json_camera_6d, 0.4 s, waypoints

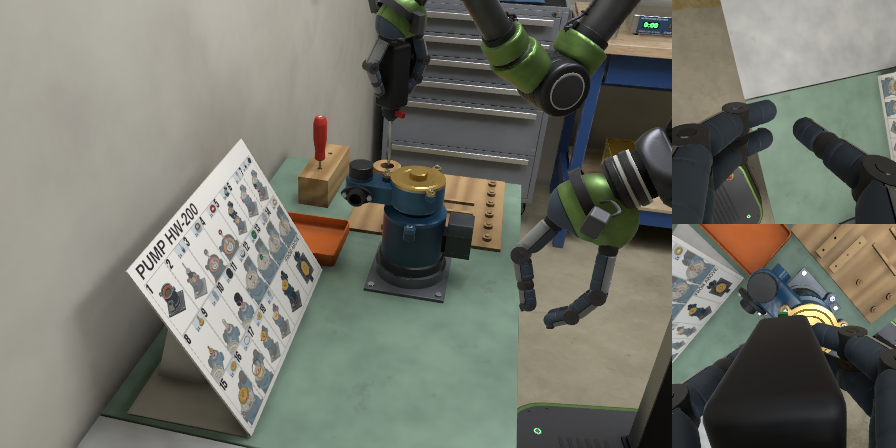R 95 -234 1108, -8 81 58, 80 -30 52, 36, tips 0 -27 145, 12 26 146, -12 27 146. L 227 89 720, -37 89 27, -83 -45 33, 13, tips 0 15 145, 12 -14 147, -12 -15 147. Base. Camera 740, 2 -85 -52
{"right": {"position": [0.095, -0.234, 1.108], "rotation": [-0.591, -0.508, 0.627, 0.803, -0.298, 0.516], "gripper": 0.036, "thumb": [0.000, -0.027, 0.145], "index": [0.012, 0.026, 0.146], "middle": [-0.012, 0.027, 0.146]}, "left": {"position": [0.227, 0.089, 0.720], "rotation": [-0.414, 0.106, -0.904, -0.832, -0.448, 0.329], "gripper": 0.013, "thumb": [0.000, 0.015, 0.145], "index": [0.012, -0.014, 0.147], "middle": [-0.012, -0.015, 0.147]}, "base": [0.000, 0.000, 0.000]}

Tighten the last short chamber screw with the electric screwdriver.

{"right": {"position": [0.096, -0.227, 1.112], "rotation": [-0.589, -0.521, 0.618, 0.803, -0.287, 0.522], "gripper": 0.021, "thumb": [0.000, -0.005, 0.137], "index": [0.012, 0.008, 0.140], "middle": [-0.012, 0.008, 0.141]}, "left": {"position": [0.227, 0.089, 0.720], "rotation": [-0.414, 0.105, -0.904, -0.832, -0.447, 0.329], "gripper": 0.012, "thumb": [0.000, 0.015, 0.144], "index": [0.012, -0.014, 0.147], "middle": [-0.012, -0.016, 0.147]}, "base": [0.000, 0.000, 0.000]}
